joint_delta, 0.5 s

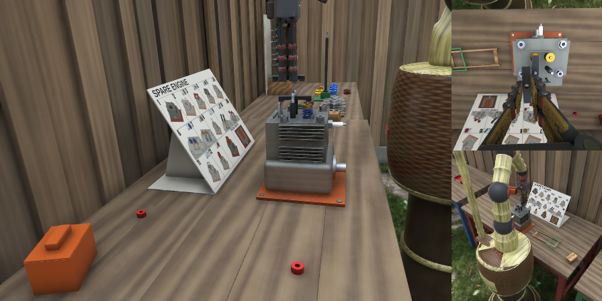R joints -28 1 34 101 -1 44 26, 461 223 276, 0 -1 -100, -4 100 -1, 15. Torso joints 271. Base. Camera 337 1080 381, 31 -89 -33, -95 -31 -7

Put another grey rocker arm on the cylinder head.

R433526500478506495585494 B500500500
